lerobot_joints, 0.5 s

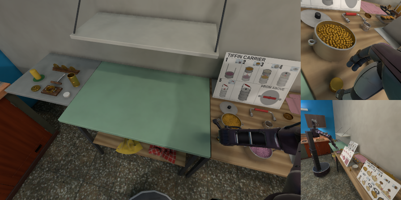R joints 56 60 -115 87 20 -59 161, 403 -423 57, 24 4 -97, 17 -99 0, 45, tips 13 10 104, 20 68 105, 5 68 105, -9 34 56, -18 33 50. Torso joints 863. Base. Camera 126 -10 758, 62 -5 -78, -8 -100 0
{"j1.pos": 55.8, "j2.pos": 60.1, "j3.pos": -115.3, "j4.pos": 87.3, "j5.pos": 20.5, "j6.pos": -58.6, "j7.pos": 160.8, "grip.pos": 56, "thumb_x.pos": 12.6, "thumb_y.pos": 10.4, "thumb_z.pos": 104.3, "index_x.pos": 19.6, "index_y.pos": 67.8, "index_z.pos": 105.4, "middle_x.pos": 5.4, "middle_y.pos": 68.3, "middle_z.pos": 104.8, "ring_x.pos": -8.6, "ring_y.pos": 33.6, "ring_z.pos": 55.7, "little_x.pos": -18.2, "little_y.pos": 33.0, "little_z.pos": 49.8, "t1.pos": 863.1, "forward.pos": 0.0, "left.pos": 0.0, "turn_left.pos": 0.0}

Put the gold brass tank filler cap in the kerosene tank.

{"j1.pos": 49.5, "j2.pos": 56.3, "j3.pos": -109.3, "j4.pos": 80.2, "j5.pos": 19.5, "j6.pos": -56.5, "j7.pos": 159.4, "grip.pos": 56, "thumb_x.pos": 12.7, "thumb_y.pos": 10.2, "thumb_z.pos": 104.3, "index_x.pos": 19.6, "index_y.pos": 68.0, "index_z.pos": 105.4, "middle_x.pos": 5.4, "middle_y.pos": 68.5, "middle_z.pos": 104.9, "ring_x.pos": -8.6, "ring_y.pos": 33.6, "ring_z.pos": 54.8, "little_x.pos": -18.0, "little_y.pos": 33.0, "little_z.pos": 49.6, "t1.pos": 862.0, "forward.pos": 0.0, "left.pos": 0.0, "turn_left.pos": 0.0}
